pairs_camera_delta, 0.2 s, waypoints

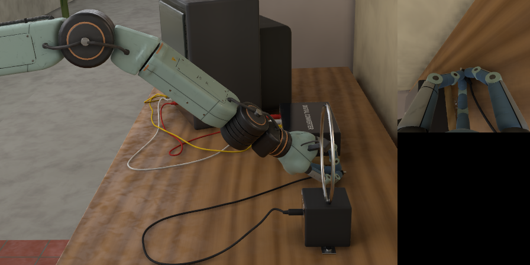R 296 83 1278, 82 38 43, -47 87 13, 4, tips 0 -7 144, 11 4 145, -11 3 145. Base. Camera 569, -6 -93 -35

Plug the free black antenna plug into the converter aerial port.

position x=-1 y=-14 z=-5 grip=-4 thumb thumb_x=+0 thumb_y=+3 thumb_z=-1 index index_x=-10 index_y=-3 index_z=-5 middle middle_x=+10 middle_y=-3 middle_z=-5 | base forward=+0 left=+0 turn_left=+0.0
